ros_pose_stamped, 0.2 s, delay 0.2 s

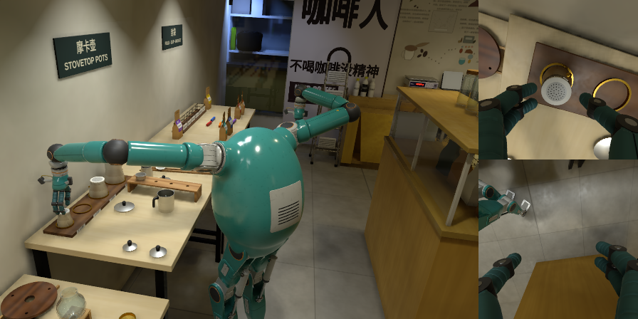R 196 -490 1107, -1 -1 -100, 58 -82 0, 100, tips 0 -60 145, 12 58 146, -12 58 147. L 372 687 948, 0 3 -100, 82 -57 -2, 57, tips 0 38 145, 12 -36 147, -12 -36 146. Base. Camera -1044 971 1734, 70 -60 -39, -63 -77 5
right_pose: {position: {x: 0.1961, y: -0.4904, z: 1.1073}, orientation: {x: 0.953, y: 0.302, z: -0.008, w: 0.000}}
right_gripper: {position: 0.1005}
right_thumb: {thumb_x: 0.0000, thumb_y: -0.0595, thumb_z: 0.1453}
right_index: {index_x: 0.0115, index_y: 0.0581, index_z: 0.1464}
right_middle: {middle_x: -0.0115, middle_y: 0.0580, middle_z: 0.1466}
left_pose: {position: {x: 0.3720, y: 0.6874, z: 0.9480}, orientation: {x: -0.886, y: -0.463, z: -0.006, w: 0.015}}
left_gripper: {position: 0.0567}
left_thumb: {thumb_x: 0.0000, thumb_y: 0.0375, thumb_z: 0.1455}
left_index: {index_x: 0.0115, index_y: -0.0363, index_z: 0.1466}
left_middle: {middle_x: -0.0115, middle_y: -0.0362, middle_z: 0.1464}
base: {forward: 0.0000, left: 0.0000, turn_left: 0.000}

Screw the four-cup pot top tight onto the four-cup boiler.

right_pose: {position: {x: 0.1958, y: -0.4904, z: 1.1075}, orientation: {x: 0.953, y: 0.302, z: -0.008, w: 0.000}}
right_gripper: {position: 0.1011}
right_thumb: {thumb_x: 0.0000, thumb_y: -0.0601, thumb_z: 0.1457}
right_index: {index_x: 0.0115, index_y: 0.0579, index_z: 0.1463}
right_middle: {middle_x: -0.0115, middle_y: 0.0585, middle_z: 0.1465}
left_pose: {position: {x: 0.3632, y: 0.6144, z: 0.9644}, orientation: {x: -0.966, y: -0.260, z: -0.002, w: 0.003}}
left_gripper: {position: 0.0943}
left_thumb: {thumb_x: 0.0000, thumb_y: 0.0564, thumb_z: 0.1454}
left_index: {index_x: 0.0115, index_y: -0.0552, index_z: 0.1466}
left_middle: {middle_x: -0.0115, middle_y: -0.0550, middle_z: 0.1464}
